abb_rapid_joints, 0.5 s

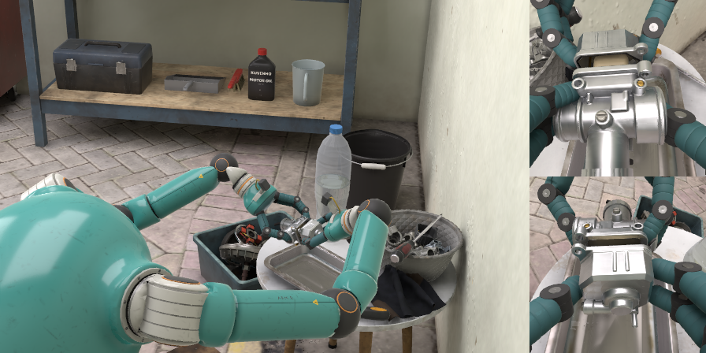R joints 111 41 -40 63 102 -69 17, 727 45 552, 2 81 -58, 95 17 27, 45, tips 0 -32 145, 12 30 147, -12 30 147. L joints 81 46 -5 90 -94 70 -158, 713 104 541, 32 -83 -46, -91 -13 -40, 51, tips 0 31 144, 12 -35 147, -12 -41 147. Torso joints 43. Camera -394 -1192 1528, 55 71 -45, 80 -61 2
T_ROB_R: MoveAbsJ [111.4,40.7,-40.0,63.3,102.2,-69.2,16.7], vmax, fine, tool0;
T_ROB_R: g_MoveTo 45.5;
T_ROB_R: Set_thumb [0.0,-32.4,145.2];
T_ROB_R: Set_index [11.5,30.4,146.7];
T_ROB_R: Set_middle [-11.5,29.9,146.6];
T_ROB_L: MoveAbsJ [80.9,46.2,-5.1,89.8,-93.9,69.9,-158.4], vmax, fine, tool0;
T_ROB_L: g_MoveTo 51.5;
T_ROB_L: Set_thumb [0.0,30.5,143.6];
T_ROB_L: Set_index [11.5,-34.8,146.5];
T_ROB_L: Set_middle [-11.5,-41.3,147.1];
Set_torso [43.3];

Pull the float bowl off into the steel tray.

T_ROB_R: MoveAbsJ [110.5,43.5,-38.2,63.6,103.6,-71.7,15.0], vmax, fine, tool0;
T_ROB_R: g_MoveTo 31.0;
T_ROB_R: Set_thumb [0.0,-6.8,137.0];
T_ROB_R: Set_index [11.5,9.5,140.8];
T_ROB_R: Set_middle [-11.5,10.5,141.3];
T_ROB_L: MoveAbsJ [80.9,46.3,-5.1,89.9,-93.8,69.9,-158.4], vmax, fine, tool0;
T_ROB_L: g_MoveTo 36.5;
T_ROB_L: Set_thumb [0.0,10.4,138.4];
T_ROB_L: Set_index [11.5,-16.0,142.2];
T_ROB_L: Set_middle [-11.5,-15.5,141.6];
